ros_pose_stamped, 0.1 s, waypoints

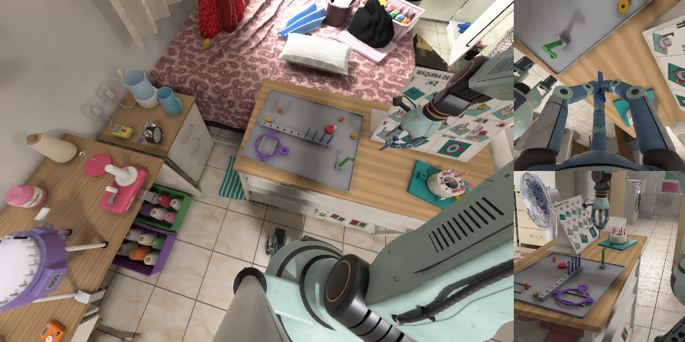R 451 -151 183, -1 0 -100, 31 -95 0, 3, tips 0 -9 146, 9 6 146, -8 4 147. Base. Camera 26 225 704, 35 10 -93, 26 -96 0
pose: {position: {x: 0.4508, y: -0.1507, z: 0.1829}, orientation: {x: -0.987, y: -0.159, z: 0.005, w: 0.001}}
gripper: {position: 0.0029}
thumb: {thumb_x: 0.0000, thumb_y: -0.0087, thumb_z: 0.1457}
index: {index_x: 0.0093, index_y: 0.0059, index_z: 0.1460}
middle: {middle_x: -0.0077, middle_y: 0.0041, middle_z: 0.1467}
base: {forward: 0.0000, left: 0.0000, turn_left: 0.000}

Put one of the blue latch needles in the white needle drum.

pose: {position: {x: 0.4367, y: -0.2331, z: 0.1822}, orientation: {x: -1.000, y: -0.007, z: 0.003, w: -0.004}}
gripper: {position: 0.0000}
thumb: {thumb_x: 0.0000, thumb_y: -0.0055, thumb_z: 0.1442}
index: {index_x: 0.0037, index_y: 0.0043, index_z: 0.1433}
middle: {middle_x: -0.0013, middle_y: 0.0008, middle_z: 0.1435}
